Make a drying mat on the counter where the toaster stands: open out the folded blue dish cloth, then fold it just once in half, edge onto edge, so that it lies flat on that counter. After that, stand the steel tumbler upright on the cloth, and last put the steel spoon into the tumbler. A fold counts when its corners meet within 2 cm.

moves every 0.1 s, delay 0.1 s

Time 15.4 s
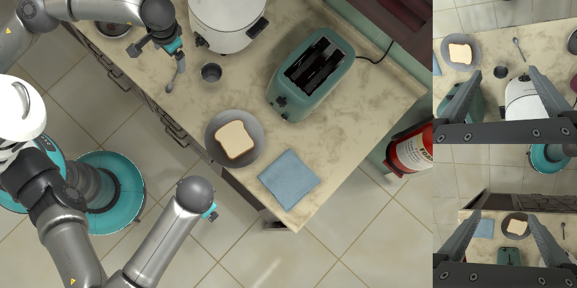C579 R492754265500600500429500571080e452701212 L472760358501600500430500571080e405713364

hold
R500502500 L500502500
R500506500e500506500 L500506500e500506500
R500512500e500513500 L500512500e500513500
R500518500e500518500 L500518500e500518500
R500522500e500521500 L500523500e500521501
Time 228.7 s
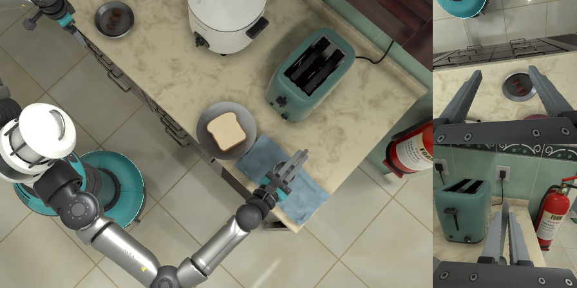C579 R563792303565512575576500434010e472786215 L393802394501600500429500571080e329766390

R497521499
R497521499501500500500
R498516499
R499511498
R499510498e500504500 Le500499501
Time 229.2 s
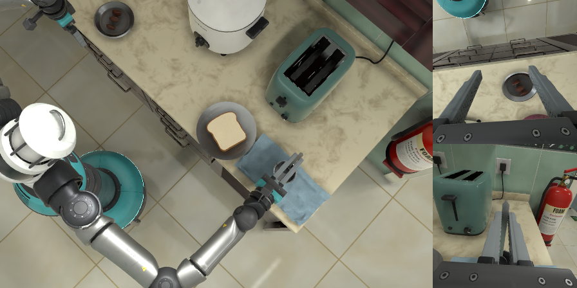C579 R562801302566512574575501434010e471788214 L393802394501600500429500571080e329767390

R499510499
R499512498
R499519498
R499516498501500499500 Le499500501
R498516497e498508499 Le499496501
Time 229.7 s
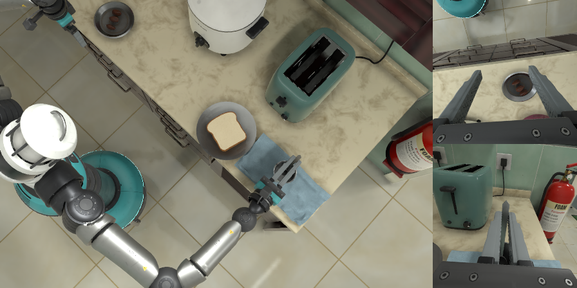C579 R561807302565513575576501434010e471790214 L393802394500600500429500571080e329767390

R499519496
R500531494
R501530491
R500520490
hold
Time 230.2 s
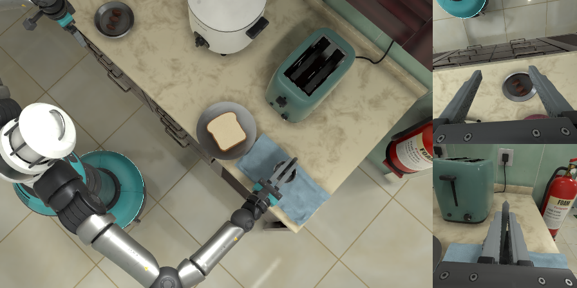C579 R561814301565513575576501435010e471793214 L393802394501600500429500571080e329766390

hold
hold
hold
hold
R500502501
R500505501
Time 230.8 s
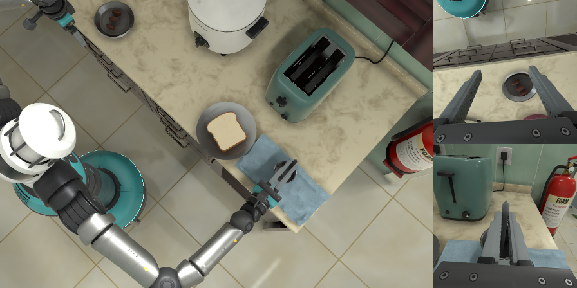C579 R561815300565512575575500434010e470795213 L393802394501600500430500571080e329766390

R500506500
R500507500
R500500500
hold
hold
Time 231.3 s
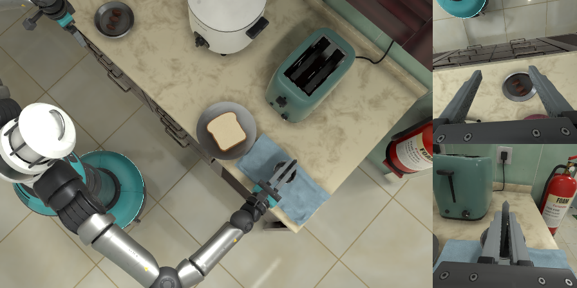C579 R561816301565512575575500434010e470796213 L393802394501600500430500571080e329766390

hold
hold
hold
R500500500500500500514
hold
hold
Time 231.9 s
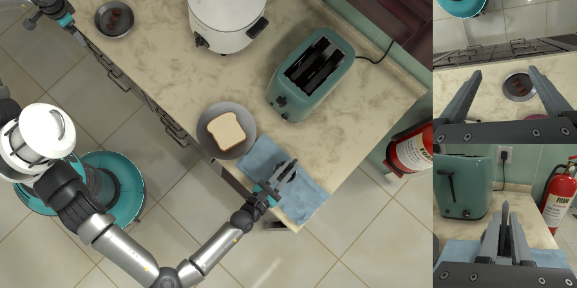C579 R561816301565512575575500434019e470796213 L393802394501600500429500571080e329766390

hold
hold
hold
R497498496
R494497492
R493496491
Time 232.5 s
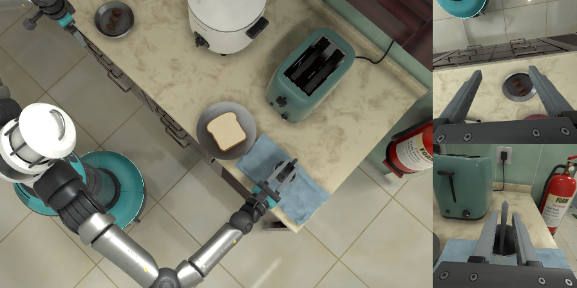C579 R559815299565512575575501434024e469795212 L393802394501600500430500571080e329766390

R493495492
R492495491
R491495490
R492494489
R492494489
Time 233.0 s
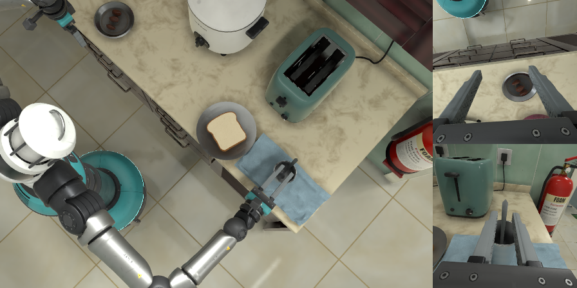C579 R555813294565512575576500434024e464793207 L393802394501600500429500571080e329766390

R492494490
R492494491
R492495491
R493495491
R493495491
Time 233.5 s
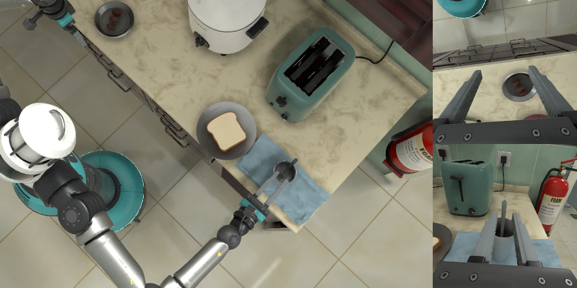C579 R551810289565511575575500434024e459793202 L393802394501600500430500571080e329766390

R493495492e490506493 Le500499500
R492496492e489512493
R493494489e486511491
R489489486e485505491
R481488478e474510486
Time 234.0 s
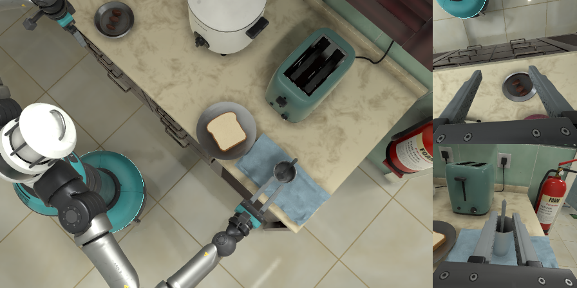C579 R546807284565511575576500434024e453796198 L392802394501600500430500571080e329766390

R476484472e466515484
R478485474e469516488
R485490483e480513494
R493496493500500500500e490508498
R498499498e496503499
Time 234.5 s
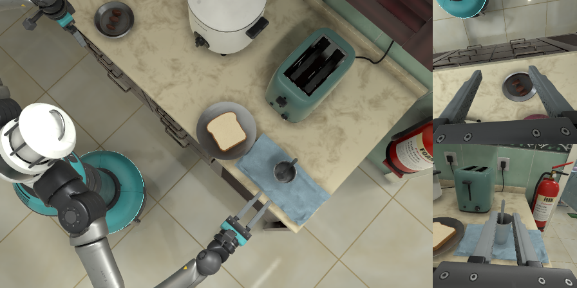C579 R537801273565512575575500434024e440802193 L393802394501600500430500571080e329766390

hold
hold
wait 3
R500499501
hold
hold
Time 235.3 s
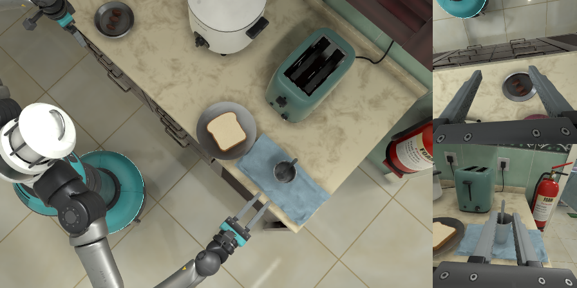C579 R537800274565511575575500434024e441802193 L393802394501600500429500571080e329766390

R500500500500500500540
R500500500500500500540
R500500500500500500540
R500500500500500500540
R500501500500500500538
hold
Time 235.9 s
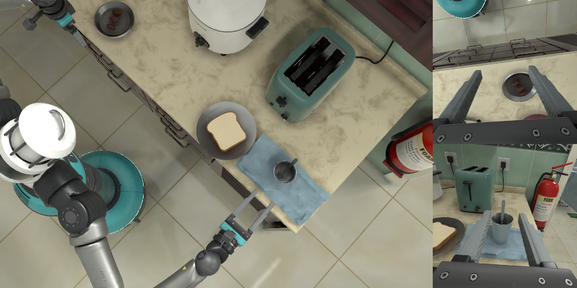C579 R537800274565511575575500434056e441802193 L393802394501600500429500571080e329766390

hold
hold
hold
hold
hold
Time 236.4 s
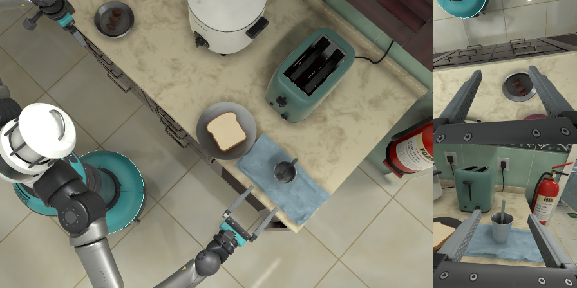C579 R537801274565511575575500434080e441802193 L393802394501600500430500571080e329766390

hold
hold
hold
hold
hold
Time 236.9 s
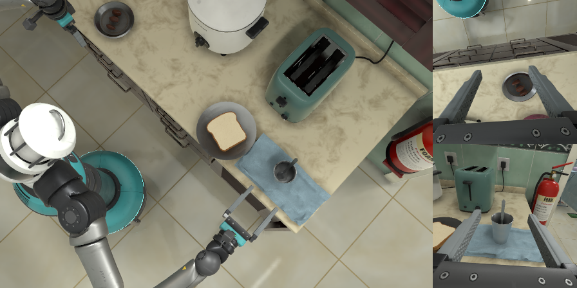C579 R537801274565511575575500434080e441802193 L393802394501600500430500571080e329766390

hold
hold
hold
hold
hold
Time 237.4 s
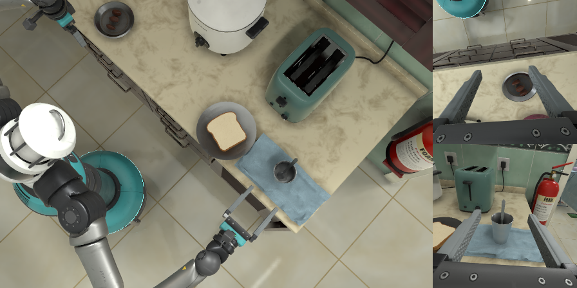C579 R537801274565511575575500434080e441802193 L393802394501600500430500571080e329766390

done
